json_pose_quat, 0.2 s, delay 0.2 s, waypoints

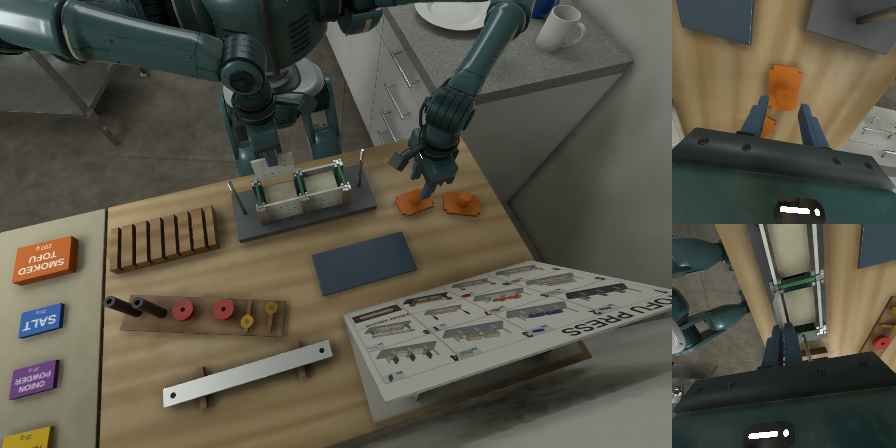R 365 -58 152, 0 0 -100, 100 0 0, 4. L 465 238 78, 0 1 -100, -100 0 0, 42. Base. Camera 794 -44 669, -44 12 -89, 28 96 -1
{"right": {"position": [0.365, -0.058, 0.152], "rotation": [0.002, -0.709, -0.705, 0.000], "gripper": 0.004}, "left": {"position": [0.465, 0.238, 0.078], "rotation": [0.003, -0.708, 0.706, 0.003], "gripper": 0.042}, "base": [0.000, 0.000, 0.000]}

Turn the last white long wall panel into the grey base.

{"right": {"position": [0.365, -0.058, 0.145], "rotation": [-0.004, -0.709, -0.705, 0.000], "gripper": 0.000}, "left": {"position": [0.464, 0.238, 0.079], "rotation": [0.000, -0.711, 0.703, 0.002]}}
